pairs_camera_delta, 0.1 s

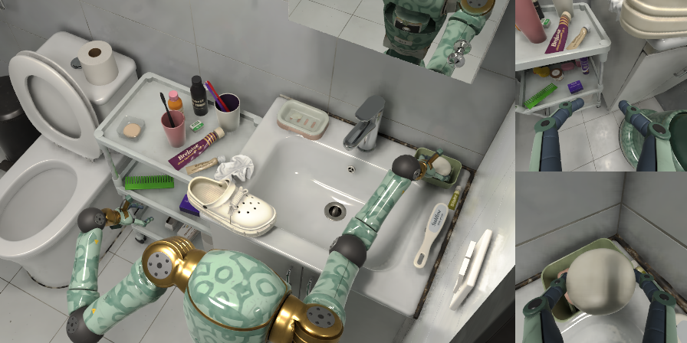R 474 -10 1526, 67 -2 74, 54 70 -47, 59, tips 0 -36 97, 0 34 97. L -300 111 1550, 60 -5 80, 64 63 -44, 35, tips 0 23 97, 0 -23 97. Camera 2164, -2 -55 -83

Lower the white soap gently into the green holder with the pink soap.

R: position x=+3 y=+0 z=+3 rotation rx=-0.1 ry=+0.0 rz=+0.0 grip=-14 thumb thumb_x=+0 thumb_y=+16 thumb_z=-1 index index_x=+0 index_y=-23 index_z=-3 | L: position x=+0 y=+0 z=+1 grip=+1 thumb thumb_x=+0 thumb_y=+0 thumb_z=+0 index index_x=+0 index_y=-1 index_z=+0
